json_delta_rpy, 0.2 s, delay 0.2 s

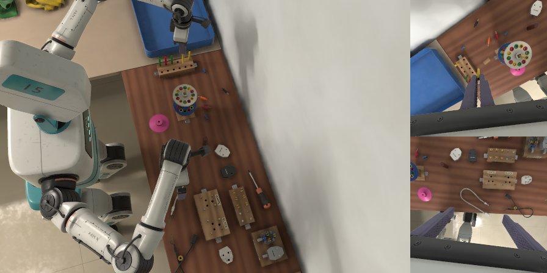R 410 -200 311, 0 0 -100, 0 -100 0, 128. L 515 318 267, 0 0 -100, -31 -95 -1, 7. Base. Camera 366 -513 1514, 12 34 -93, 98 -19 6

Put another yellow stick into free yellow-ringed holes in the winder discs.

{"left": {"position": {"x": -8.7, "y": -40.1, "z": 22.6}, "rotation": {"roll": -0.1, "pitch": 0.0, "yaw": 8.2}, "grip": 0.00}}
